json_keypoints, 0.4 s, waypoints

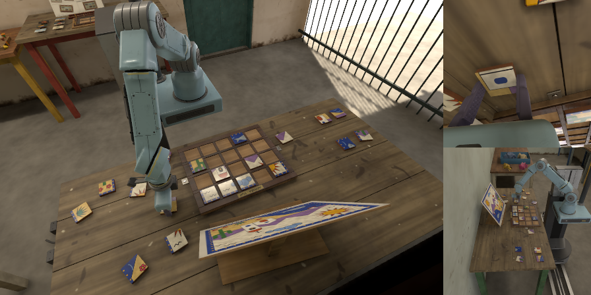R -165 -490 16, -1 1 -100, 21 98 0, 51. Base. Camera -113 -899 656, 22 63 -75, 93 -37 -4
{"arm": {"points": [-164.6, -491.1, 135.7, -172.8, -525.4, 15.6, -157.8, -455.5, 15.9]}, "base": [0.0, 0.0, 0.000]}

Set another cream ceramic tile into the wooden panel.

{"arm": {"points": [-156.2, -488.1, 173.3, -167.9, -518.7, 53.2, -145.7, -456.1, 53.4]}}
